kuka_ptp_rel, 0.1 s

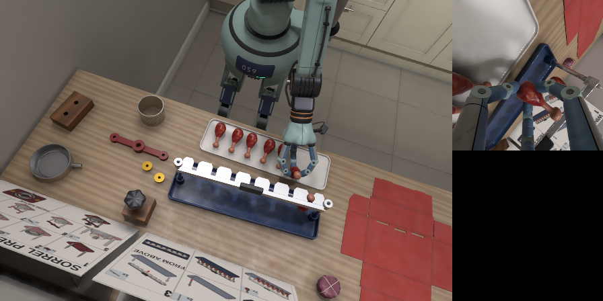R joints -24 25 130 14 -25 -4, 483 203 74, 65 21 -73, 73 11 68, 29, tips 0 -23 144, 19 11 144, -19 11 144. Torso joints 280. Base. Camera 908 41 910, -46 -5 -89, -27 96 9

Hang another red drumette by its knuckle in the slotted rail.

PTP_REL {A1 -0.53, A2 1.26, A3 0.62, A4 1.18, A5 -5.24, A6 -1.64}
GRIP(14.0)
